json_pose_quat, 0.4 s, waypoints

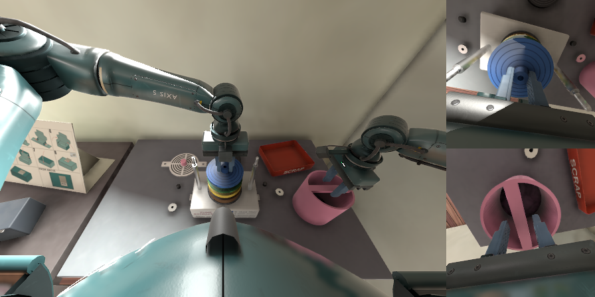R 345 -333 149, 0 -1 -100, 100 -1 0, 40. L 379 -6 200, 0 0 -100, 0 -100 0, 24. Base. Head 0 46. Camera 110 0 557, 70 0 -72, 0 -100 0
{"right": {"position": [0.345, -0.333, 0.149], "rotation": [0.001, 0.710, 0.704, -0.004], "gripper": 0.040}, "left": {"position": [0.379, -0.006, 0.200], "rotation": [0.000, 1.000, -0.001, -0.001], "gripper": 0.024}, "base": [0.000, 0.000, 0.000], "head": [0.000, 0.801]}

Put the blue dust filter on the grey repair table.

{"right": {"position": [0.350, -0.285, 0.207], "rotation": [0.001, 0.784, 0.620, -0.003], "gripper": 0.044}, "left": {"position": [0.379, -0.004, 0.253], "rotation": [0.000, 1.000, -0.002, -0.002], "gripper": 0.000}}
